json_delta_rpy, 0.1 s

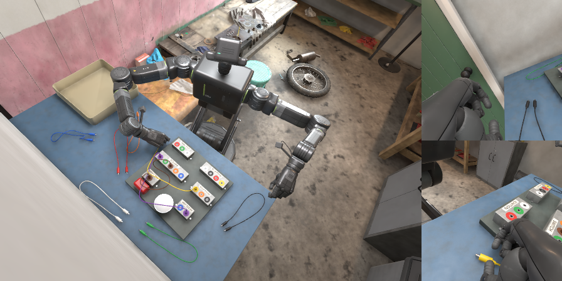R 434 -148 28, -37 -4 -93, -13 99 1, 11, tips 17 29 107, 18 65 108, 7 44 74, -10 41 66, -22 39 59. L 537 439 191, 37 -20 -91, -93 -1 -38, 11, tips 17 -29 106, 18 -65 108, 6 -43 74, -10 -40 66, -22 -39 60. Base. Camera 980 225 1103, -52 -10 -85, -40 91 13

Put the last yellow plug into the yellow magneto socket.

{"right": {"position": {"x": -0.1, "y": -0.2, "z": -7.5}}}
